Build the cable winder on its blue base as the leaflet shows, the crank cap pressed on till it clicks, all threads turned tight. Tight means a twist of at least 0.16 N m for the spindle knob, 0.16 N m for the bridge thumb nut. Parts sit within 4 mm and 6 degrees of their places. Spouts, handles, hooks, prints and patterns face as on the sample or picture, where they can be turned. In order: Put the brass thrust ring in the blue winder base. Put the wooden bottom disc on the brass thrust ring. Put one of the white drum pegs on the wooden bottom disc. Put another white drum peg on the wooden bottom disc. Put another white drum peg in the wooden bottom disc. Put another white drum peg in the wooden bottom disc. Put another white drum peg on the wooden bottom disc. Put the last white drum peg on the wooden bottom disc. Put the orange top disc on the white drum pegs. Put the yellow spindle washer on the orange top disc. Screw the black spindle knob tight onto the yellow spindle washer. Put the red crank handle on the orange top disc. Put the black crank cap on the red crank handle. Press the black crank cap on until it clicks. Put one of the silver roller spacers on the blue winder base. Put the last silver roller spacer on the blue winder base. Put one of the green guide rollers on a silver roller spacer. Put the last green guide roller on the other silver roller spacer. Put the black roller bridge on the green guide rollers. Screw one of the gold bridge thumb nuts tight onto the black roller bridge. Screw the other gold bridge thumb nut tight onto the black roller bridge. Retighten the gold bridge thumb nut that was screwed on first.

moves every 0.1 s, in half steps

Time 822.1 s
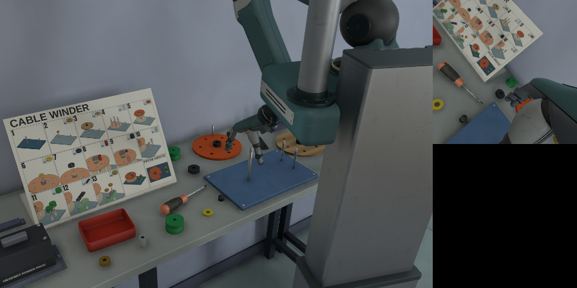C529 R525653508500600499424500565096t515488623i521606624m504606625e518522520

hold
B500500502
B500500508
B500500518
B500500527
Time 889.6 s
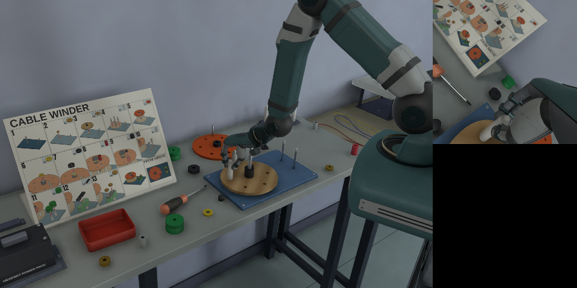C529 R517675527488599509423485562007t516536624i524558625m506558624e559540498

R500510500
hold
Rt501519493m499492496
Rt501514495i498491497m499494497
R500500500t500505499i500497499m500498499
R500494500t500499500i500501500m501501500
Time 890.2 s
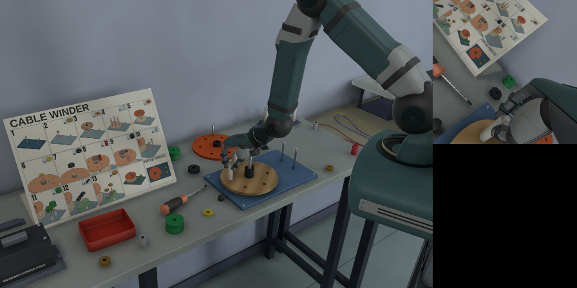C529 R517675527489599509423485562008t515536624i524559626m506558624e559540498

R500494500t500497500i500503500m501503500
Rt500495500i500505500m500505500
Rt500490500i500510500m500510500
Rt500492500i500508500
Rt500495500i500504500m500504501
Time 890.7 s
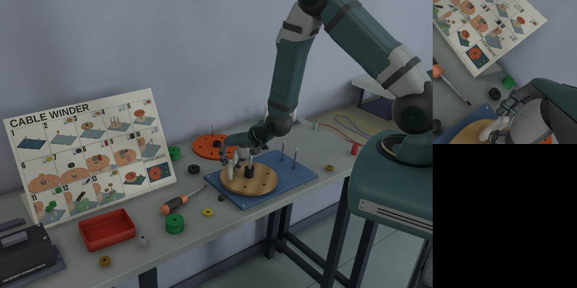C529 R517674527489599509423486562024t515528624i524567626m506567625e560539498

hold
R501498502
R501482504
R502466512500502500500m500501500
R505452530500506500500
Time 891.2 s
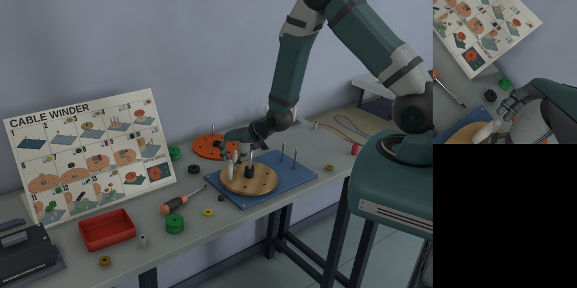C529 R518669529489599509424486563029t515525624i524569626m506569626e562536497

R507448552499510498500
R511458577497514497500
R515472598497518497500
R520488607497520497500
R524496608497520497500
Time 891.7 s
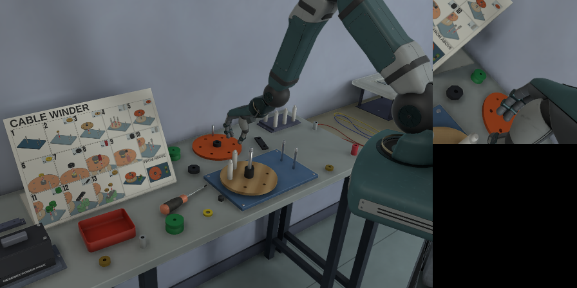C529 R521662552492599508434489574029t515525624i524569626m506570626e571532500

R527500609497518497500
R528498610499518498500
R531500607499518498500
R534500608499516498500
R536500606497516497500
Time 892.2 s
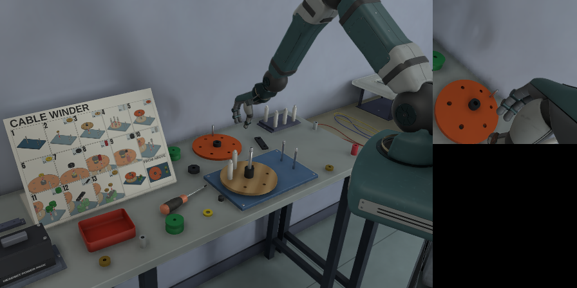C529 R529662580496600506447492584029t515525624i524569626m506570626e576538511

R540500605497516497500
R541498604499516498500
R541498604499514498500
R543498603499514498500
R546500600499514498500
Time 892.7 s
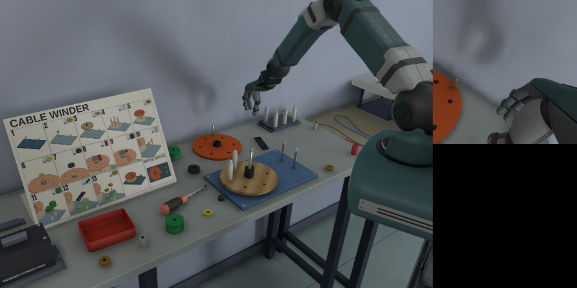C529 R539661607498600504459496591029t515525624i524569626m506570626e582548522

R549500600499514498500
R550502599499514498500
R552506598497514500500
R552510595499512498500
R547512583499510498500
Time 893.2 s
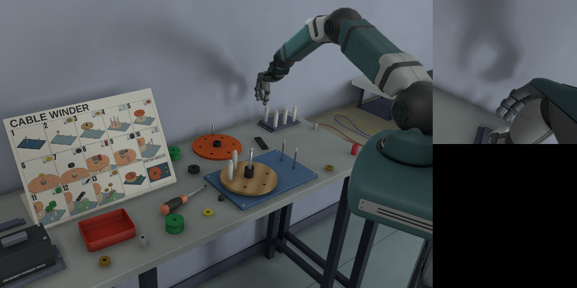C529 R552663633500600500470499595029t515525624i524569626m506570626e588565532

R540514568500508500500
R529516546500506500500
R518514527
R509510513
R505506506
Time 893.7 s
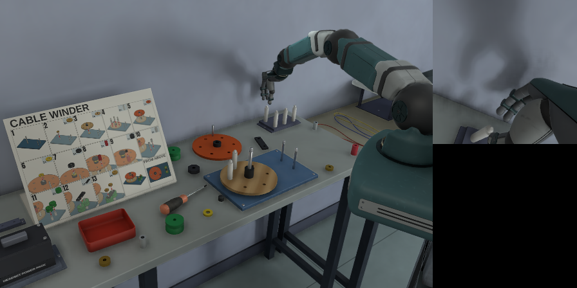C529 R558666642500600500473500596029t515525624i524569626m506570626e591580536

hold
hold
hold
R500508500
R500518500
R498528501
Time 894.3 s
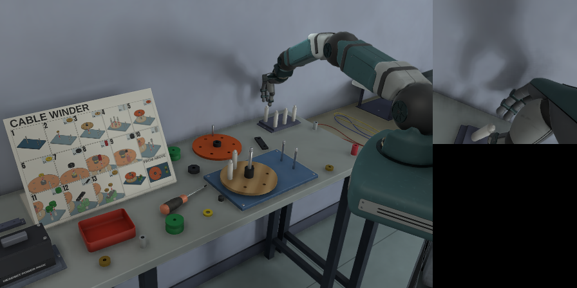C529 R558669642500600500473500596029t515525624i524569626m506570626e591582536

R498534501
R500536500
R502534499
R500526500
R500516500501502502500
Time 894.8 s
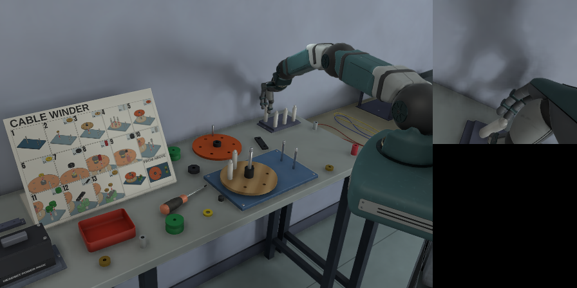C529 R558678642500600500473500596029t515525624i524569626m506570626e591590537

hold
R500500500500500500500
hold
hold
R500500500t500505500i500494500m500494500
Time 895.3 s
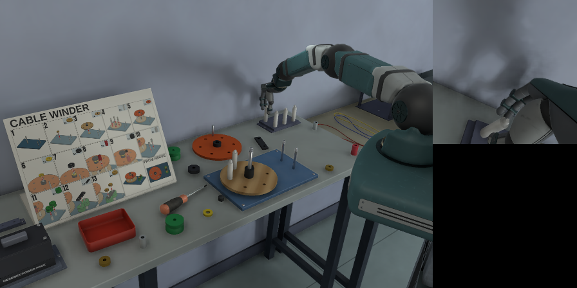C529 R558678642500600500474500596029t515525624i524569626m506569626e591591537

hold
Rt500505500i500494500m500494500
Rt500504500i500494500m500494500
Rt500504500i500494500m500494500
Rt500504500i500494500m500494500
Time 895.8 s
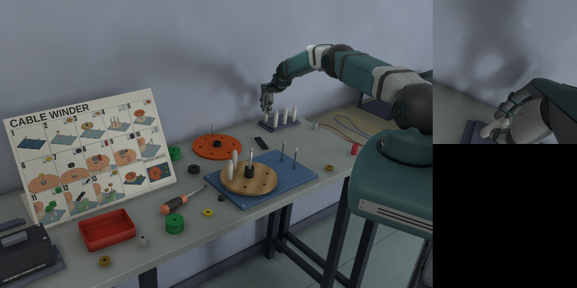C529 R558678642500600500474500596012t516532624i524559626m506559626e591591537

Rt500504500i500494500m500494500
Rt500501499i499498499m500499499
Rt500509497i499496498m500496497
Rt501517494i498493497m499493496
Rt502522492i498490496m499491495
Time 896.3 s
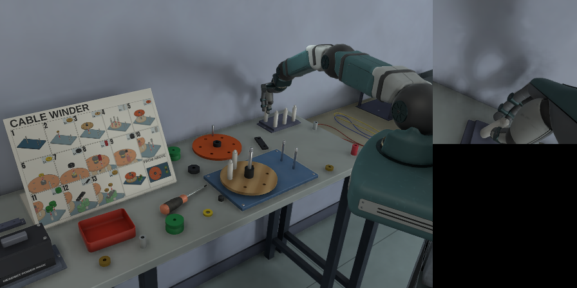C529 R558678642500600500474500596008t515534624i524556625m506557625e591591537

Rt502520493m499491496
hold
Rm500491496
hold
R500496500
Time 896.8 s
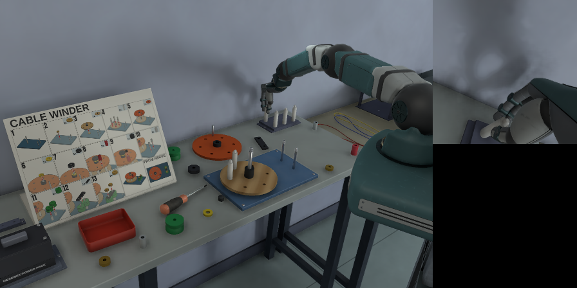C529 R558678642500600500474500596007t515534624i524556625m506557625e591591537

R500484500
R500468494
R495460473500498500500
R487458448500496500500
R482464423500494500500
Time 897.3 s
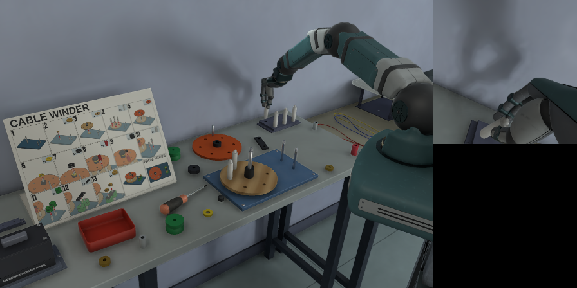C529 R556669635500600501472499596007t515534624i524556625m506557625e590576535

R478472406500492500500
R476484397500492500500
R477492396499492498500
R476496395497490500500
R476500397499490498500
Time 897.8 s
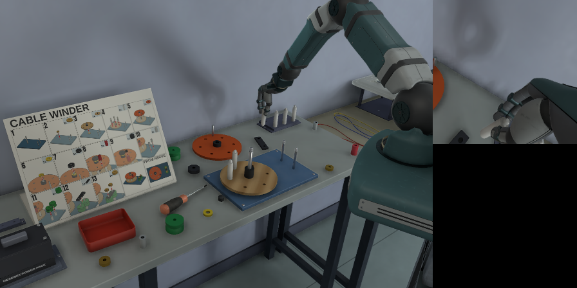C529 R550666608499600502464498593007t515534624i524556625m506557625e587551526

R474502396500490500500
R474502396500490500500
R474500396497488500500
R474500396497488500500
R474502399500486500500
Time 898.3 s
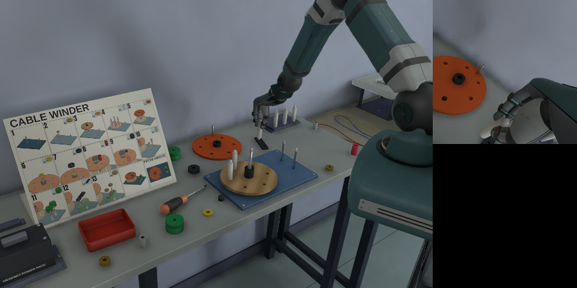C529 R545666583499600502456498590007t515534624i524556625m506557625e583539516

R474502399500486500500
R473502397500484500500
R474504399500484500500
R477508409498486501500
R479510423498488501500
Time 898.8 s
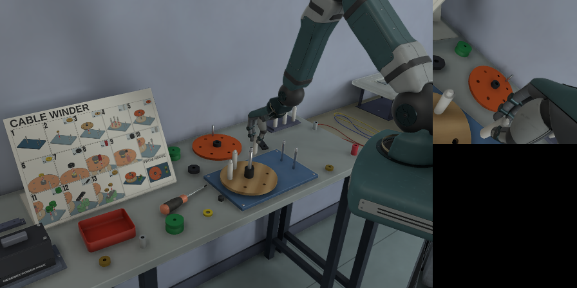C529 R538667555498600503443497582007t515534624i524556625m506557625e577533507

R483512443497490500500
R489512462499492498500
R493510477500496500500
R495506488
hold
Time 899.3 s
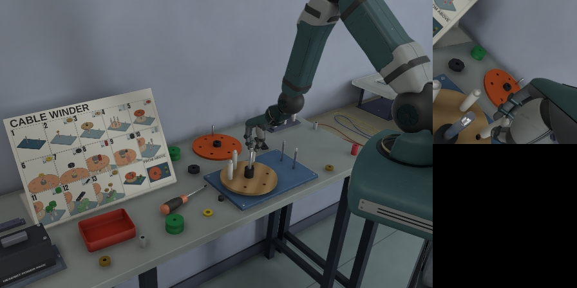C529 R536669548498600502439497579007t515534624i524556625m506557625e574534505

hold
R500500500
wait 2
R500504500
R500508500
R502508499499500498500
R502508499
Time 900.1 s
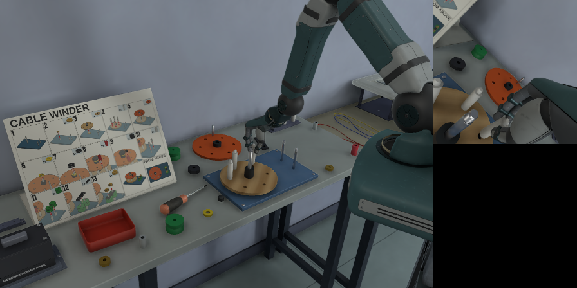C529 R536671547499600502439498579007t515534624i524556625m506557625e573535506

R500508500
R498510501
R498510501
R500510500
hold
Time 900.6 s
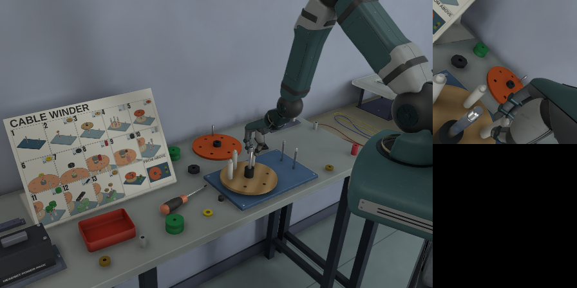C529 R536673547499600501439498579007t515534624i524556625m506557625e572537507

hold
R500500500
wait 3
Ri497489496
hold
R500502500
R501504502
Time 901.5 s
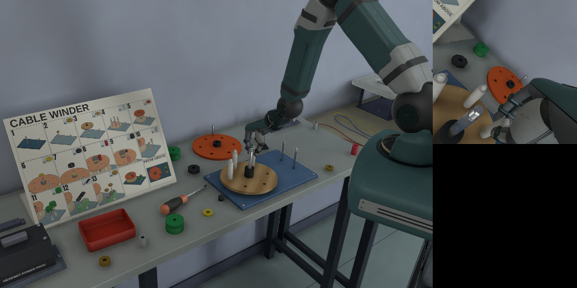C529 R536673547499600502439498579007t515534624i524556625m506557625e572537507

R501508502
R498510501
R498512501
R501514502
R501514502
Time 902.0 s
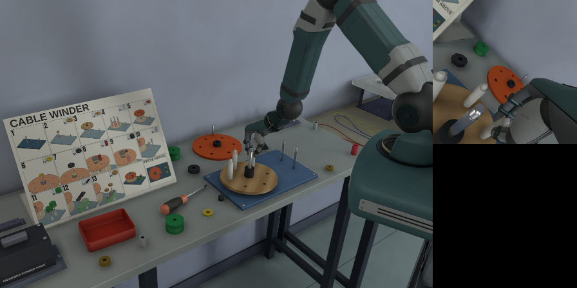C529 R536675548499600502439498579007t515534624i524556625m506557625e572538508

hold
hold
R502500499t502516494i498491496m499493497
R502496499t501507498i499496499m500497499
R500496500t500499500i500501500m500501500
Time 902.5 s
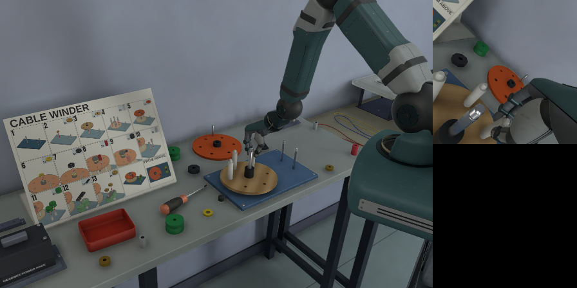C529 R536675548499600501439498579008t515534624i524557626m506558625e572538508

Rt500497500i500503500m500503500
Rt500496500i500504500m500504500
Rt500491500i501512499m500511499
Ri500510500m500509500
Rt500496500
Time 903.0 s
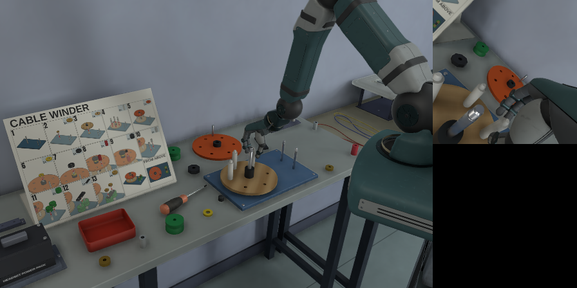C529 R536674548499600501439498579028t515525624i524568625m506568625e572537508

Ri499502500
hold
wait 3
R502484506500502500500
R506468513500504500500
R516458528500508500500
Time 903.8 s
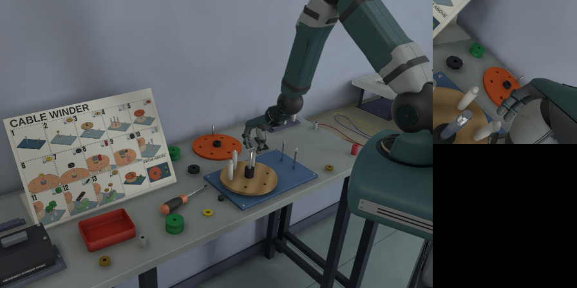C529 R537670550499600501440498580029t515525624i524569625m506569625e574535507

R527458548499512498500
R537466571499516498500
R546478587500518500500
R549490595500520500500
R552498595500520500500
